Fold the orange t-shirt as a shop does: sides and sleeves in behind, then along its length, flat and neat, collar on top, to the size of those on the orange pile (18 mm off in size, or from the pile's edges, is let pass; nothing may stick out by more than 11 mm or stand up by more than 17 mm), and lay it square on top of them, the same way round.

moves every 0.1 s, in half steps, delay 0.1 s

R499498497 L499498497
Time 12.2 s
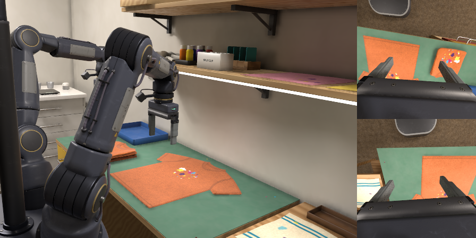C514 R491586515500600500435500576110e473509441 L427578583500600500435500576110e373508527

B500504499
B501516496
B503531493
B505545490
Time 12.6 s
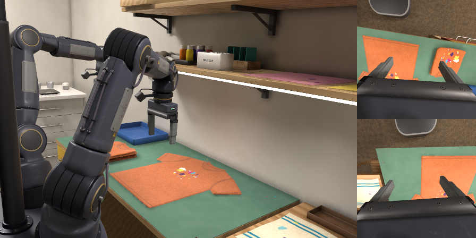C514 R489586519500600500436500577110e469509445 L425578587500600500436500577110e370508533

B506553488
B506557486
B506557486
B505551488
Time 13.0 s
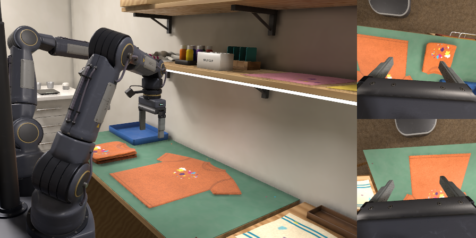C514 R477586536500600500439500579110e456509463 L417578607500600500439500579110e360508554

B504540491
B503527494
B501512497
hold
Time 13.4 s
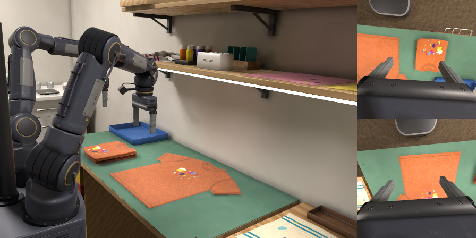C514 R472586545500600499441501580110e450509471 L413578618500600499441500580110e355508564

hold
hold
hold
hold
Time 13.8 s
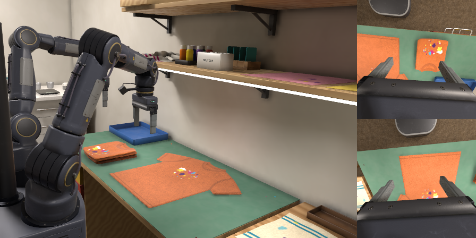C514 R472586544500600500441500580110e450509471 L413578617500600500441500581110e355508565

hold
hold
R500500496500496500500 L500500496500504500500
R500502496500492500495 L503504495500508500495
R502506492500486500500 L506508490500514500500
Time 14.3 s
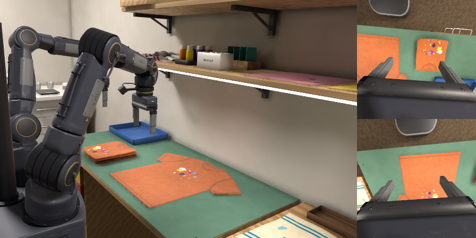C514 R472586544500600499439500579110e450509471 L413578617500600500442500582110e355508565

R503508490500480500489 L510512487500520500489
R506510490500474500500 L511514485500526500500
R507514488500468500491 L514518483500532500494
R506516485500466500500 L515520481500536500500
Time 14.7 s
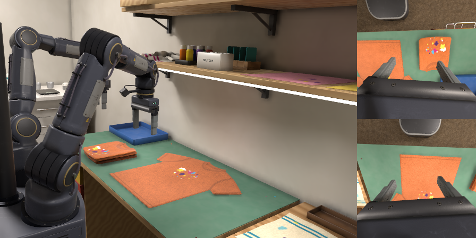C514 R473588543500600499427500568093e451509470 L415581614500600499456500590093e356508566

R507514483502464501494 L515520481500536500494
R506514485503462499500 L515520481501536498500
R506516485501464498494 L515522481501536498494
R506516485500464500500 L515522481500536500500
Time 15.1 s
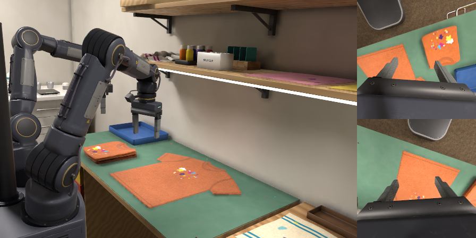C514 R475591540500600500413500549087e453509468 L418586611500600500478500598087e357509566

R508516486500464500494 L515520481500536500494
R507516483500464500500 L516520479500536500500
R506516485500464500494 L516522479500536500494
R508514486500464500500 L515522481500536500500
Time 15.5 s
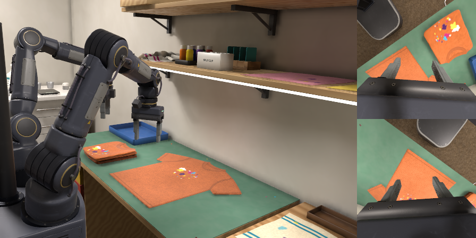C514 R476595538500600500403500524075e455510467 L422591608500600500506500600075e359509567

R506516485500464500494 L517520482501536498494
R506516485500464500500 L515520481501536498500
R506516485500464500494 L515522481500538500494
R506516485500466500500 L515522481500536500500
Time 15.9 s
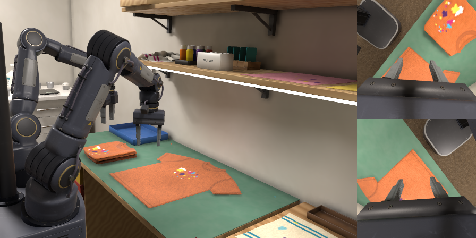C514 R478599535500600500400500497063e457511465 L426596604500600500532500595063e361510569

R506514485501464498494 L515522481500536500493
R506516485501464498500 L515522481500536500500
R506516485500464500494 L515520481501536498495
R507514488500466500500 L514520483501534498500
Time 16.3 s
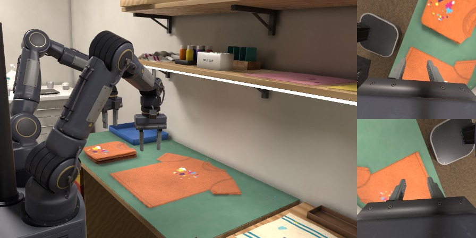C514 R480603532500600500405500467045e460511463 L430601600500600500560500580045e364511571

R505514487500466500496 L514520483500532500496
R505512487500472500500 L512516486500528500500
R503510490500478500500 L510512487500524500500
R502506492500484500500 L506508490500516500500
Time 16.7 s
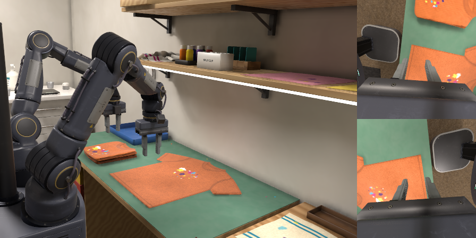C514 R481605530500600500414500448041e461512462 L432605597500600500575500566041e366512573

R500504496500490500500 L504506493500510500500
R499502497500494500500
R499500497
hold
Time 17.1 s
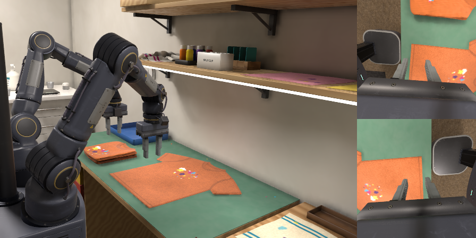C514 R481607529500600500420500441041e462512462 L433607596500600500580500559041e367512574

hold
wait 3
R497498496 L497496496
hold
hold
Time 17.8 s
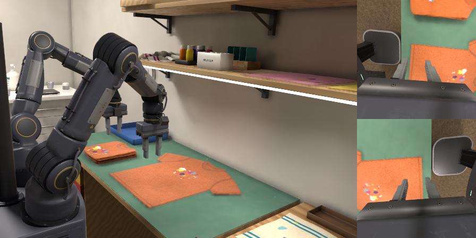C514 R481606528500600500420500441041e462512461 L433606596500600500580500560041e367512573

R498498499
hold
R498504499 L499504497
R499514497 L499514497
R499530497 L500530496
R501544498 L503544495
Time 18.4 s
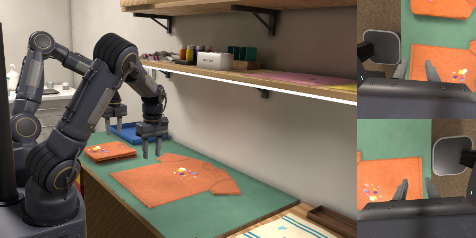C514 R481608529500600500420500440041e462513462 L433608595500600500580500560041e367513574

R502556497 L504556493
R500562496 L504562493
R499560497 L504562493
R497562496 L502564492
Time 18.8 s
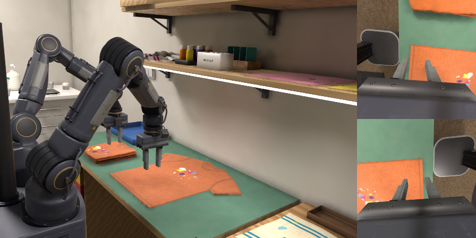C514 R482619528500600500420500441041e465515466 L434619595500600500580500560041e372515577

R499564497 L504564493501502498500
R500564496 L505562491
R500562496501502498500 L505562491
R500560496 L504562493
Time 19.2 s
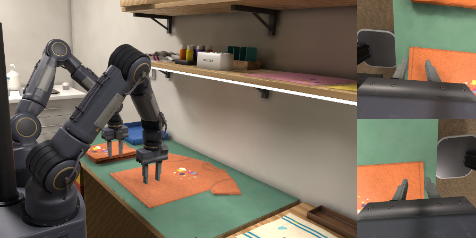C514 R482633528500600500420500441041e470520473 L435633593500600500581500559041e380520582

R499558497 L504560493
R499558497 L504558493
R499550497 L502548492
R499536497 L501534494
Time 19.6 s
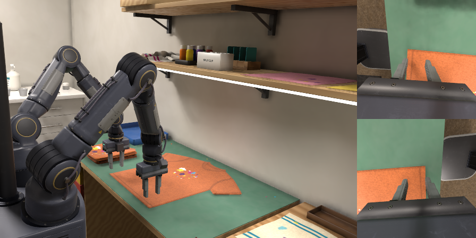C514 R482648527500600500419500441041e474527481 L437648592500600500581500559041e390527586

R501520498 L500520496
hold
R498500499
hold
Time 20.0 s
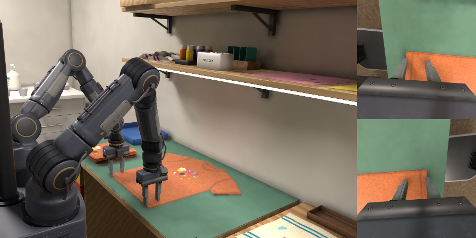C514 R482652527500600500419500441041e475529483 L437652591500600500581500559041e392529587

hold
L498500499
R501502498 L498502499
R501504498 L498504499
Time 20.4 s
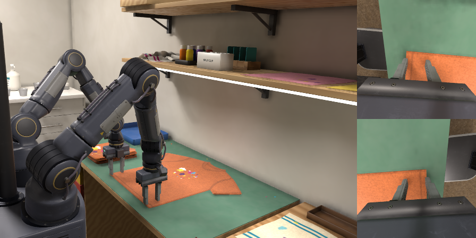C514 R482652527500600500419500441041e475529483 L437652591500600500581500559041e392529587

R498504499 L499504497
R498504499 L499504497
R498504499 L498504499
R499504497 L500504500502500501497
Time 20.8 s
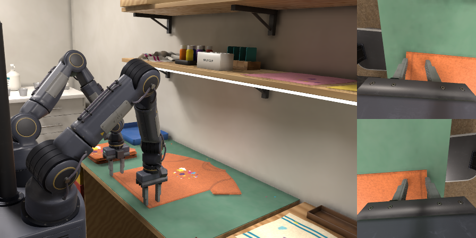C514 R482653527500600500419500441041e475529484 L437653591500600500581500559041e393530587

R499504497500500500497 L498504499
R499506497500500500509 L498504499500500500500
R498506499
hold
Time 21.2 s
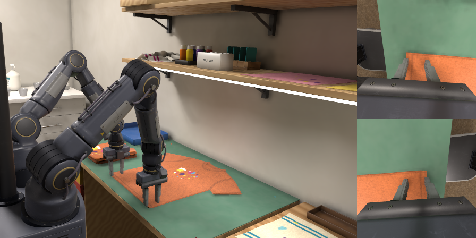C514 R482654527500600500419500441038e475530484 L437654591500600500581500559039e393530587

hold
R499504497
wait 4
R498504499500500500496 L500504500500500500497
L500502500
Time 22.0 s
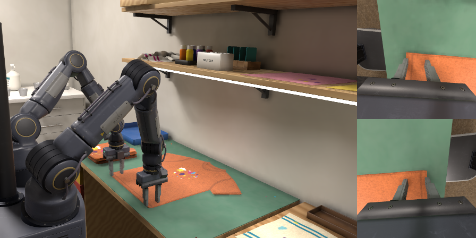C514 R482654527500600500419500441040e475530484 L437654591500600500581500559039e393530587

hold
hold
R499502497 L498504499
hold
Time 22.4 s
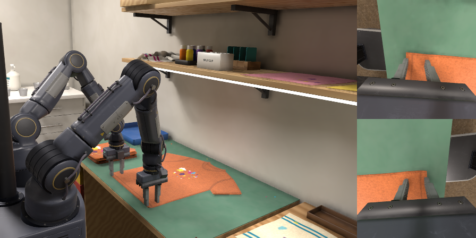C514 R482654527500600500419500441036e475530484 L437654591500600500581500559039e393530587

R498504499500500500497 L498502499
hold
R498504499500500500497 L498504499500500500495
hold
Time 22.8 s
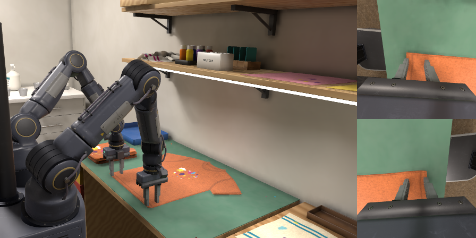C514 R482654527500600500419500441031e476530484 L437654591500600500581500559032e393530587

hold
hold
R499502497501500498495 L498502499500500500495
hold
R498504499
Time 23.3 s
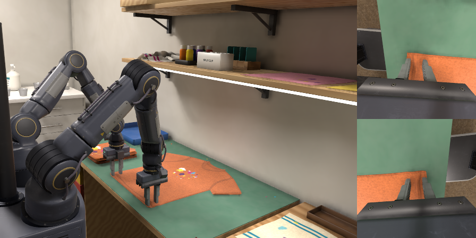C514 R482654527501600500419500441027e475530484 L437654591500600500581500559027e393530588

L498504499
R499504497500500500495 L498504499503500499495
hold
L498504499500500500500
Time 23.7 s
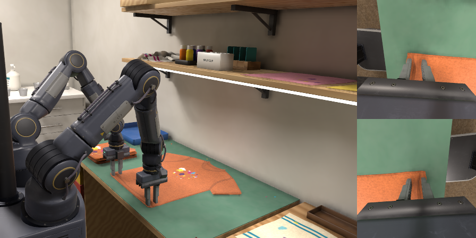C514 R482654527500600500419500441022e475530484 L437654591500600501581499559023e393530587

hold
R498504499500500500495 L498502499500500500495
hold
L500504500
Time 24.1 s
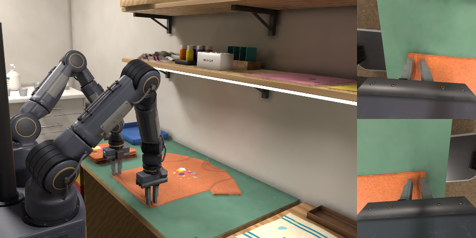C514 R482654527500600500419500441018e475530484 L437654591500600500581500559019e393530587

hold
R499504497500500500495 L498504499500500500495
hold
L498502499
hold
R498504499500500500496 L498504499500498500496
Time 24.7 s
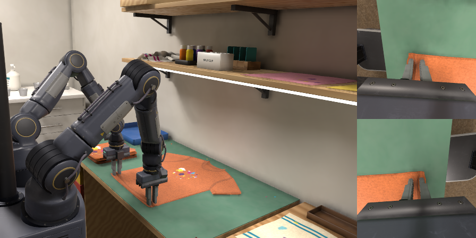C514 R482654527500600500419500441014e475530484 L437654591500600500581500558014e393530587

hold
R499504497500500500497 L498504499500500500497
hold
L498504499500500500497
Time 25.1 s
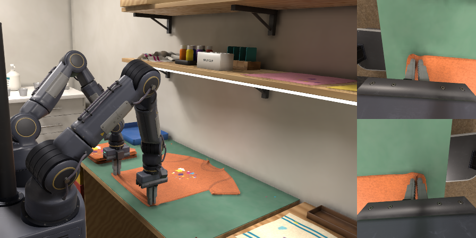C514 R482654527500600500419500441005e475530484 L437654591500600500581500559006e393530587

hold
R499504497500500500495
L498502499
hold
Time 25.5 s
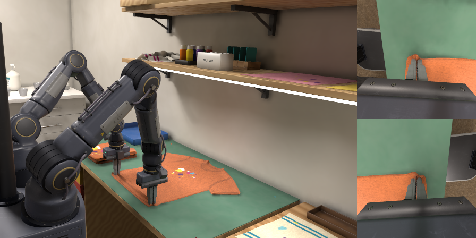C514 R482654527500600500419500441002e476530484 L437654591500600500581500559002e393530587

L498504499500500500490
hold
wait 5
R499496497 L497496496
R499486497 L497484496
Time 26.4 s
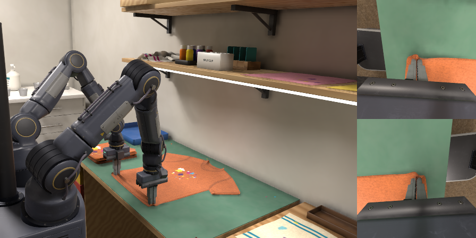C514 R482654527500600500419500441002e476530484 L437654591500600500581500559002e393530587

R498468495 L497468496
R498452495 L497452494
R498442495501498498500 L498442492501500498500
R499438493502500497500 L498438492502500497500
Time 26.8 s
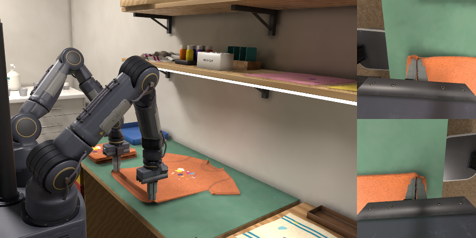C514 R482648527500600500419500441002e474526480 L437648591500600500581500559002e389526586

R499436493505500496500 L499438490505500496500
R500438491506500494500 L497438489505500496500
R501438489504500493500 L497436489504500493500
R499440490503500495500 L497440489504498493500
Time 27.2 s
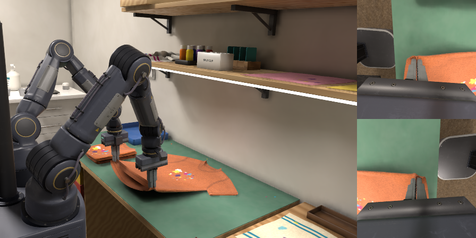C514 R482634526503600503419505441002e469519471 L437634589503600503581496559002e381519580

R499440490503500495500 L498440487505498496500
R499442490504500493500 L498440487505500496500
R498442487506498494500 L498442487504500493500
R498442487506498494500 L498442487504500493500
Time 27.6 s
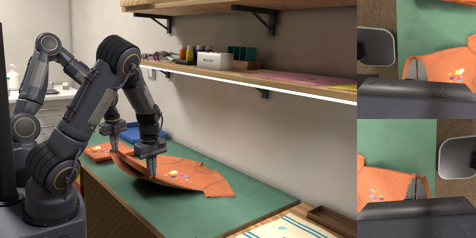C514 R482620523509599506420510441002e461512459 L436620587508599506580490559002e370512572

R499444486503500495500 L496444486505500496500
R498444487503500495500 L498446487505500496500
R498446487504500493500 L499448486504500493500
R497448485504500493500 L497448485504500493500
